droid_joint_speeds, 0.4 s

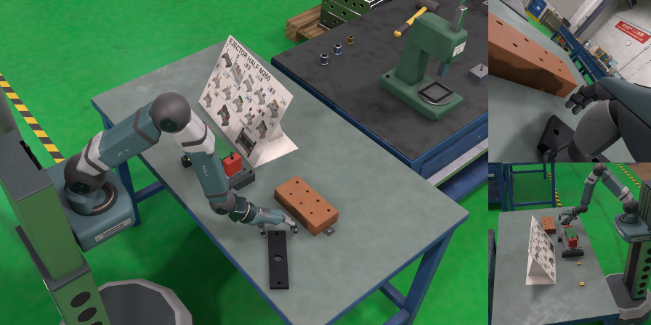R joints 39 43 125 -42 0, 489 -330 28, 23 -19 -96, 74 -60 30, 70, tips 16 4 124, 24 89 125, 7 89 126. Torso joints 644. Base. Camera -210 -1077 1411, 42 55 -72, 79 -61 -1

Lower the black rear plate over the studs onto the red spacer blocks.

[-0.02, 0.05, -0.19, 0.12, -0.01, 0.32, 0.000, 0.000, 0.000, 0.000, 0.000, 0.000, 0.000, 0.000, 0.000, 0.000, 0.000, 0.000, 0.000]
